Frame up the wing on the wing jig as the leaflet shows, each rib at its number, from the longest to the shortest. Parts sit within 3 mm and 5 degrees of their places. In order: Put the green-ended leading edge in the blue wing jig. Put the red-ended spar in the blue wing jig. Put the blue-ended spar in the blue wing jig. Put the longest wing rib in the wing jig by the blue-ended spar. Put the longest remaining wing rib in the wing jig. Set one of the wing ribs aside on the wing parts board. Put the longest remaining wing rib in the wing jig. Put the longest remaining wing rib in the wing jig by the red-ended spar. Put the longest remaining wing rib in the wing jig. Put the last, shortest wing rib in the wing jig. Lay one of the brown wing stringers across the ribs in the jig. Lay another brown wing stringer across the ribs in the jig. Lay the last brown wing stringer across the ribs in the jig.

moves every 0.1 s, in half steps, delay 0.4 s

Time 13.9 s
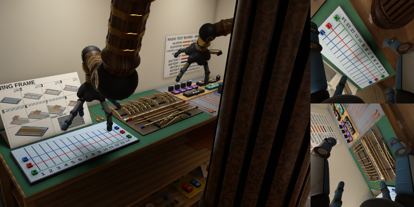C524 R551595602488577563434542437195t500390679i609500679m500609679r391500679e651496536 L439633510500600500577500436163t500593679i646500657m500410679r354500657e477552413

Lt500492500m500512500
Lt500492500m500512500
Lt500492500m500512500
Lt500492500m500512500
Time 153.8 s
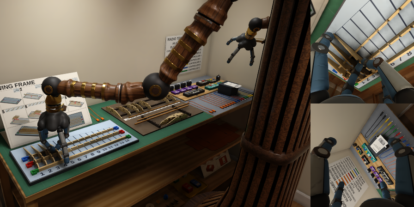C524 R649595712498577564425541448195t500390679i609500679m500609679r391500679e745512635 L397664500495600497575506566000t500508677i616500677m500491678r384500677e504586497

L502496498
hold
hold
hold
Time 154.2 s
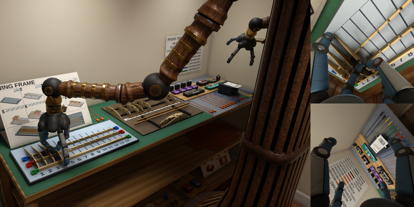C524 R649595712498577564425541448195t500390679i609500679m500609679r391500679e745512635 L397665500495600497575506566000t500508677i616500677m500491678r384500677e504586497

Lt500486491m500524483
Lt500501500m500501500
Lm500499500
Lt500501500m500499500
Lt500501499m500498499
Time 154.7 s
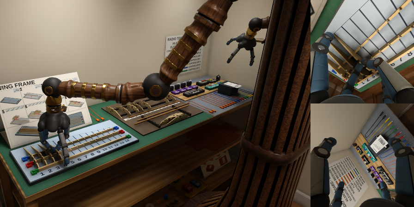C524 R649595712498577564425541448195t500390679i609500679m500609679r391500679e745512635 L397665500495600497575506566000t500508677i616500677m500491678r384500677e504586497

Lt500502499m500498499
hold
hold
L500496500t500501501i513500493m500498501r486500493
